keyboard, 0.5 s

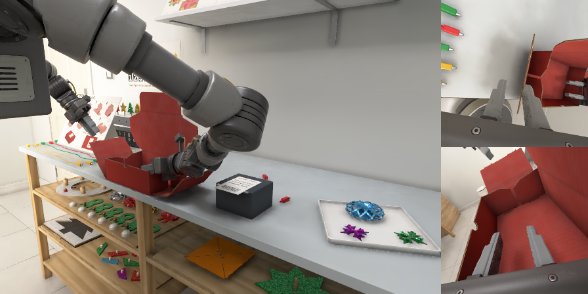R -230 289 928, -75 29 59, 65 21 73, 37. L -491 199 1120, 59 81 -3, 67 -51 -53, 25. Base. Camera 1149, 0 22 97, 100 -1 0

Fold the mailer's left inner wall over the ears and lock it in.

L> d45 f35 w2 i2 j4 z48
